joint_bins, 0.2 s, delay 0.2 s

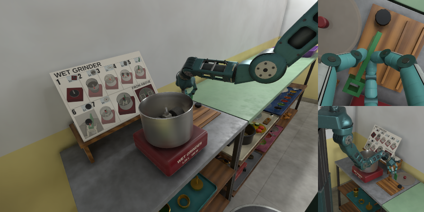R joints -56 26 66 -39 -50 -153, 470 377 130, 36 -14 -92, -77 -60 -21, 2, tips 0 -15 153, 6 4 149, -5 3 148. Torso joints 810. Base. Camera -311 418 514, 86 15 -49, 10 -99 -12

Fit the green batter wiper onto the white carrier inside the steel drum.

123 132 129 113 111 162 49 128 129 128 129 128 128 128 128 128 128 128 128 128
